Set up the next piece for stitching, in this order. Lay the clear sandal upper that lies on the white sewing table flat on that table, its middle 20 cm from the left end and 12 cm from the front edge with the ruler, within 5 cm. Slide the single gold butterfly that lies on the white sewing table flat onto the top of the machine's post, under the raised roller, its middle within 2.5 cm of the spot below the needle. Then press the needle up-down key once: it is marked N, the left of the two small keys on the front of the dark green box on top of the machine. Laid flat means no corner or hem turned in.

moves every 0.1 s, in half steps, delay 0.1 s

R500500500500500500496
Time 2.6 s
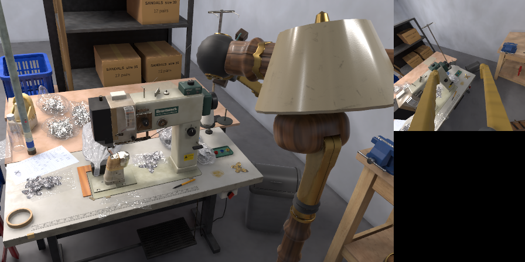C533 R536607493526553581591513462140

R499510504497500503500
R495524512493500505486
R489548522487502510500
R484572534481502516481
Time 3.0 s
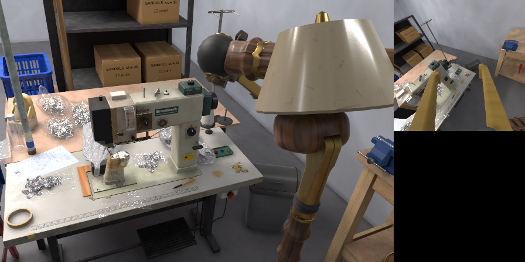C533 R536611495525556579591514461129

R481590541479502519500
R479596543476502522481
R478598544475504523500
R478598544476504525480
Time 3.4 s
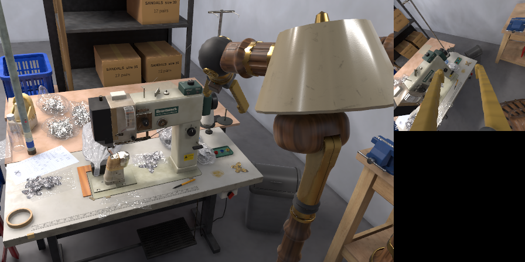C533 R531630504518571568588520456105

R476598543476502525500
R475598542475502523477
R473598540475502523500
R472600539475500523475
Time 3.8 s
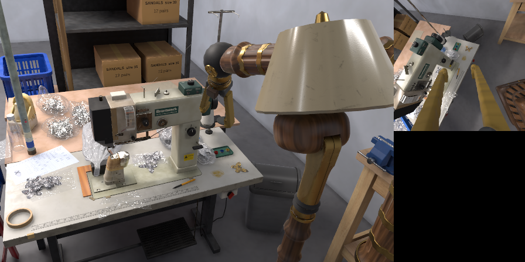C533 R526652513506585553582525449078

R470600535476500525500
R466600531478502523471
R459598526476502522500
R454596523477500520470
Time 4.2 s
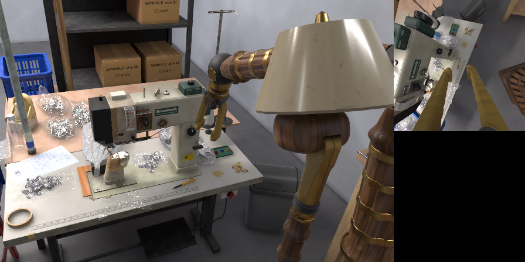C533 R519673520492593537577529443048

R446594517480500520500
R440592509483502517479
R434586504487502515500
R426580497488502514500
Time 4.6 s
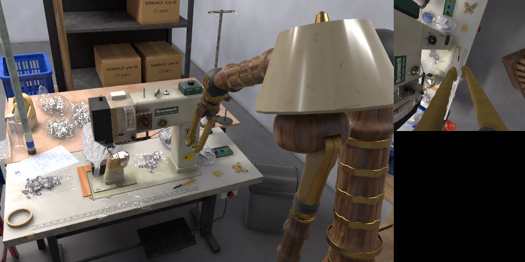C533 R507694524481595523573530438014

R420576492491502513500
R417572487494504510500
R415566483496504507500
R412562480500504506500
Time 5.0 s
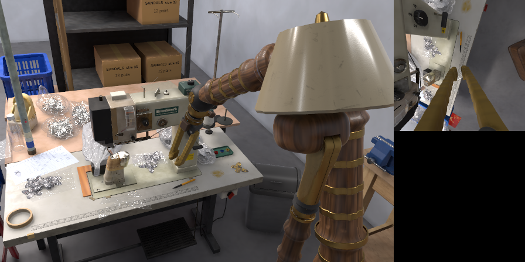C533 R490710521475595518569531434014

R410558479503504505500
R407554476503504505500
R406552475505506504500
R404552473506506502500
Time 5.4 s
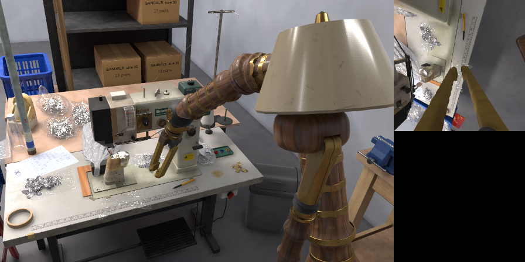C533 R473721517473594520566533433014

R406548472507504501500
R406548472509506502500
R410542473509506502500
R419538475507504504500
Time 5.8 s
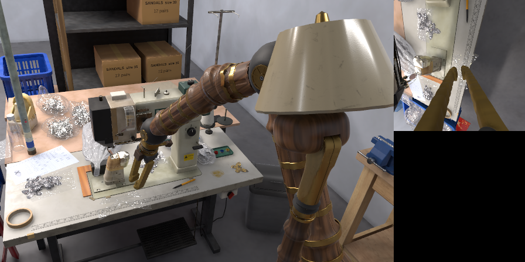C533 R450734511475593527562537431014

R436528479506502505500
R456520486
R474510491502500504500
R485508495
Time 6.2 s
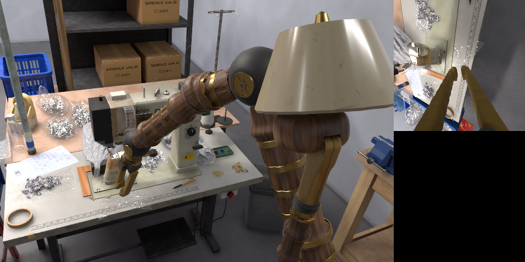C533 R438739507474592530561540431014

R494504498
hold
hold
hold
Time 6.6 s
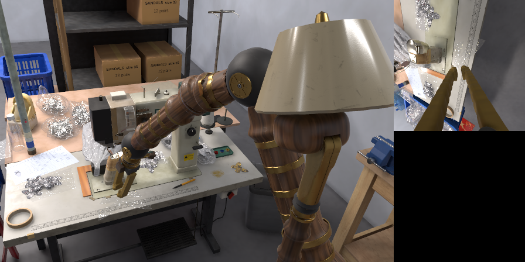C533 R437740507473591531560541431014

hold
R497510510500502500500
R495522522
R490538536
R487548546
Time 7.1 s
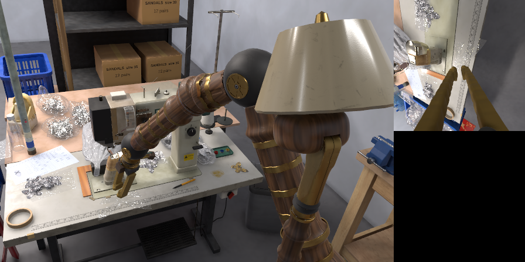C533 R436743509473591531560541431014

R484558552
R487556549
R491548535
R497540516
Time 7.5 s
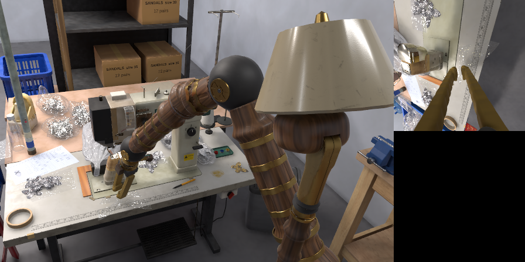C533 R433754519474592530560540431014

R498530506
R499522502
R500510500
hold
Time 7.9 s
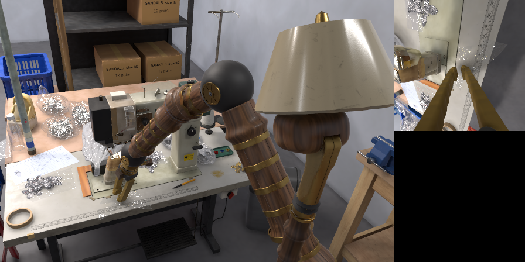C533 R432761522473591531560541431014

hold
hold
R485506495
R465508489
R442508479502498501500
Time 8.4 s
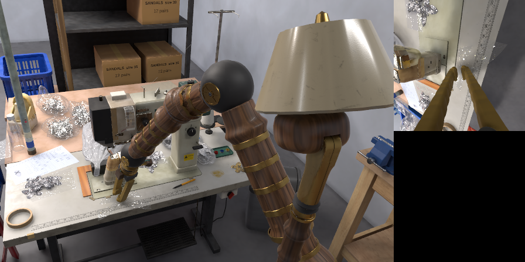C533 R431761521473591531560541431013

R424508472
R414508466500498500500
R409508465
R408508463500498503500
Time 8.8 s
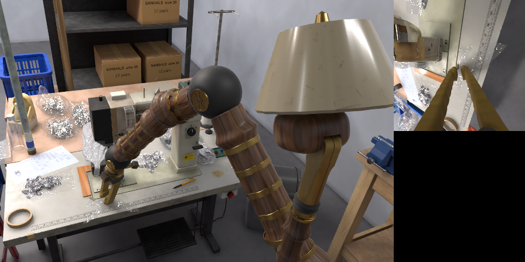C533 R417761516474591531561541432013

R409508465
R409508465502498504500
R408508466
R407508476
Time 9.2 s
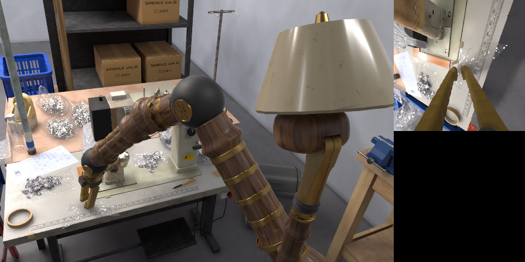C533 R398761508473591531561541433013

R406508490502500504500
R413508510503500505500
R425508526
R447508531
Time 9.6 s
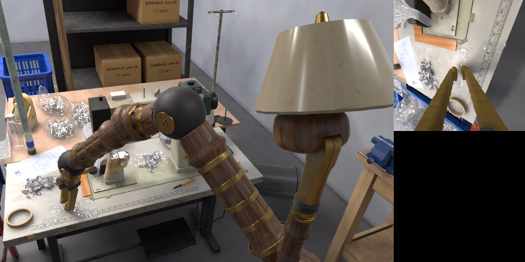C533 R379761506472591532561542433014

R467508527
R483508520
R491508513
R495508509503500503500
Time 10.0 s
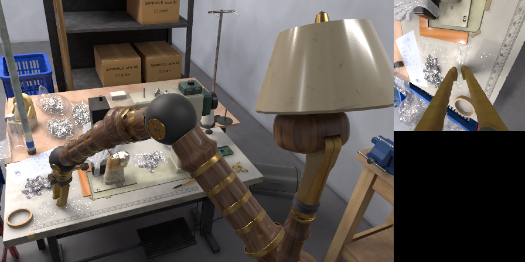C533 R371761511472591532561542433014

hold
hold
hold
R502492501
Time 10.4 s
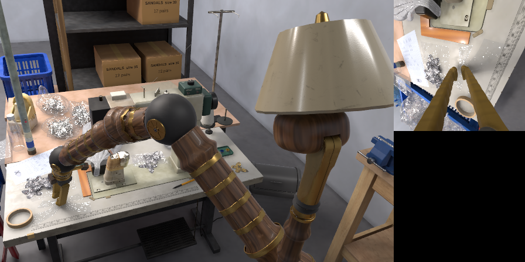C533 R371761512471590532561543433014

R508474499
R536456492498498499500
R568452482497496497500
R589456476497496497500
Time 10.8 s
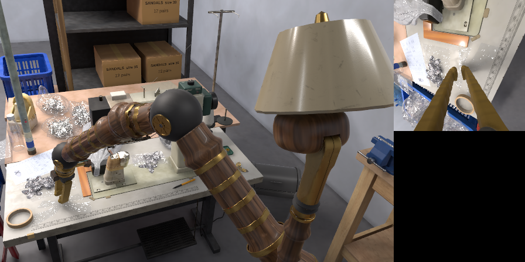C533 R374757511471590532561543434014

R600466472497498495500
R606470472495498493500
R607470476494498492500
R610474486
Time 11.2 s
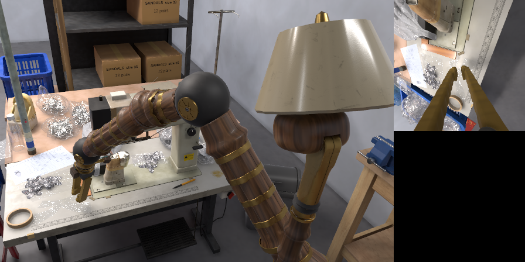C533 R395749506472591530563541434014

R609478493494500495500
R611482503494502495500
R612484511495504493500
R611490518497504495500
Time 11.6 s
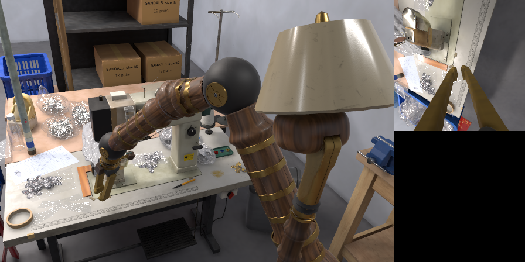C533 R421743505474593527564537433014

R610492523495504496500
R609494530495506496500
R606496536497508495500
R605498537498508496500
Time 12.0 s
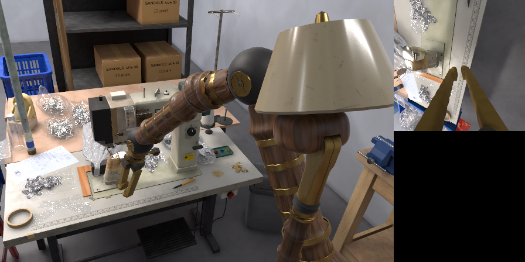C533 R445742510476594525562534430014

R605500540498508496500
R605500540497510497500
R605500540498510499500
R605498540500508497500
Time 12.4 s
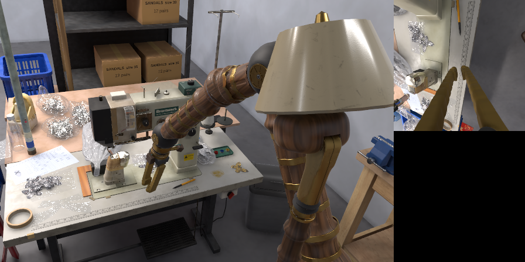C533 R467742519478594524558533425014

R605500540500510497500
R604500539500510497500
R605500540500510497500
R605498540501510498500
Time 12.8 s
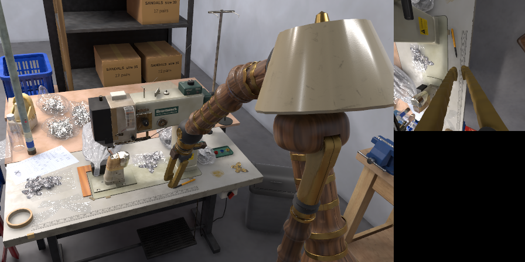C533 R490742528479595525553532422014

R605500540501510498500
R604500542501512498500
R604500544503512497500
R602500547503512497500
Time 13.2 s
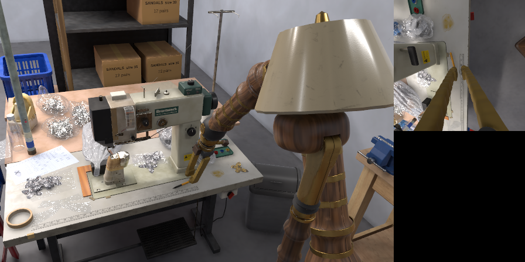C533 R512742537481594527547533418014

R599500550503510497500
R599500553504510498500
R598500558504510498500
R596502561504510498500
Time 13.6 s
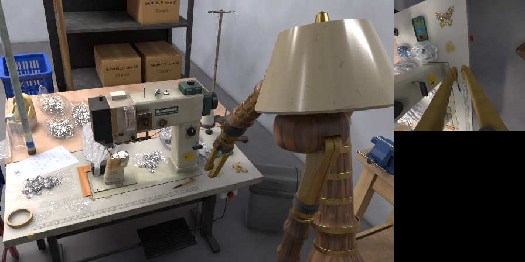C533 R534742548482594530541535416014

R593502564506510500500
R590500567507510498500
R586500568507510498500
R579502565507508498500
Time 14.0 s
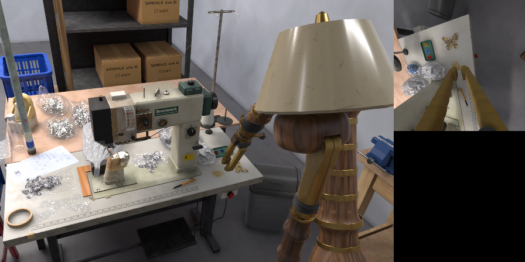C533 R553742562484593534535537414014

R568502559507506498500
R550500543507506498500
R532498530
R520500517
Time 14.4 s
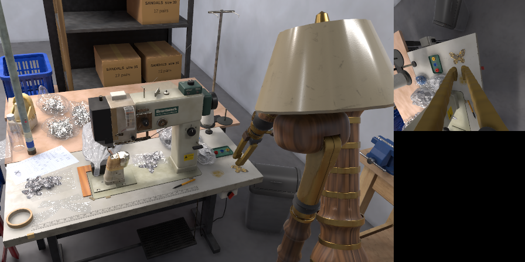C533 R566742573485591538531540414014

R511500509501502498500
hold
hold
hold
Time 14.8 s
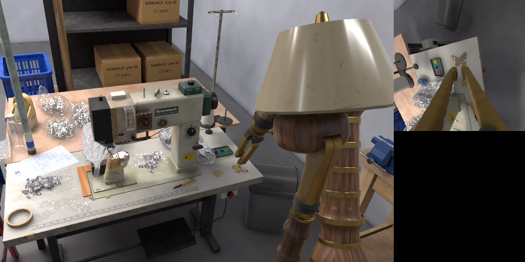C533 R568742575486591538531541414014

R501508508500496500500
R501518517500492500500
R504532529498488499500
R506540542500484500500
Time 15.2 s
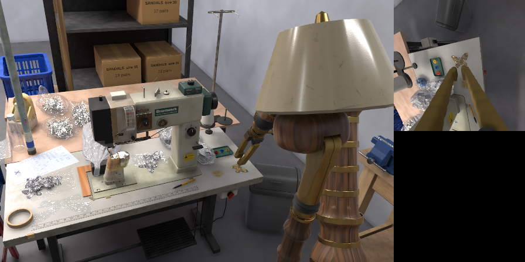C533 R568745577485591537534541415014

R507550548500480500500
R507550548503478500500
R504548535503484500500
R505540522502492501500
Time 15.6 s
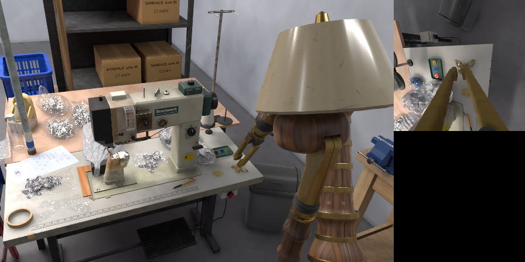C533 R570756587480592535546540421014

R502530510502496501500
R502522501
R505508488503506500500
R512506474500512500500
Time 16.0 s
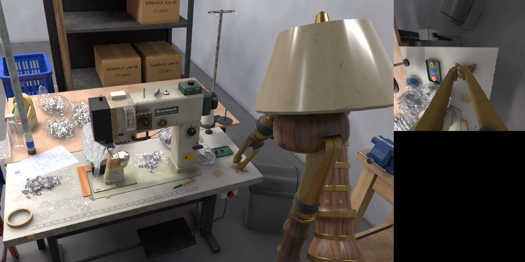C533 R570761589479591535548541422012

R521506454498518499500
R528506440498524499500
R528506437498524499500
R525506443498522499500
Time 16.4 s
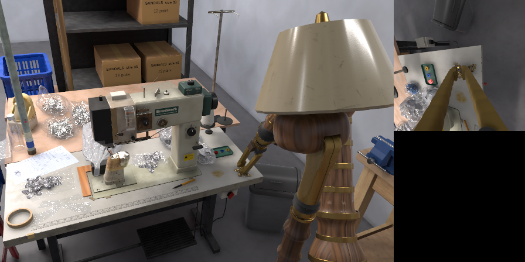C533 R574761581483591537538541417012

R518506457498516499500
R513506469497512500500
R508506481
R506506487498504499500
